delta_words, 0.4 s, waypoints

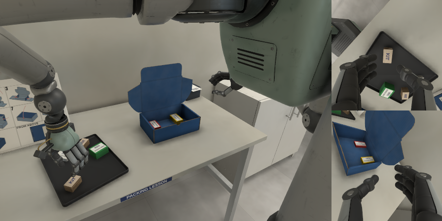R 248 372 927, -79 47 39, 2 -62 78, 37, tips 0 -28 145, 23 26 147, 0 26 147, -23 27 146. L -305 478 489, 0 100 0, -96 0 28, 45, tips 0 32 145, 23 -31 147, 0 -31 147, -23 -31 147. Base. Camera 577, 1 48 88, 100 -2 0

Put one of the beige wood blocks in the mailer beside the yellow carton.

R right 0t500500500i500500500m500500500r500500500 L left 1 down 57 away 2 tipaway 0 close 8t500496500i500503500m500502500r500503500 B500500500
